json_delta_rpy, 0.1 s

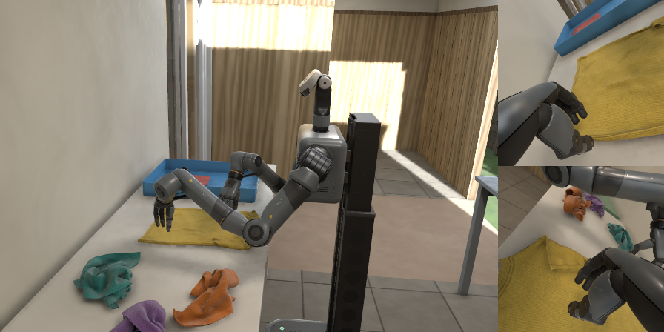R 383 -5 883, 0 -1 -100, 33 94 -1, 30, tips 17 24 124, 26 70 125, 6 70 125, -15 70 121. L 610 151 883, -1 0 -100, -45 89 1, 30, tips 16 -24 123, 26 -70 125, 6 -70 124, -15 -70 121. Base. Camera 183 1628 1605, 8 -95 -30, -100 -9 3

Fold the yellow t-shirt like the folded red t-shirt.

{"right": {"position": {"x": -2.7, "y": 10.2, "z": -4.5}, "rotation": {"roll": -0.1, "pitch": 0.0, "yaw": 2.6}}, "left": {"position": {"x": 9.3, "y": -0.8, "z": -5.0}, "rotation": {"roll": 0.0, "pitch": -0.2, "yaw": -2.1}}}
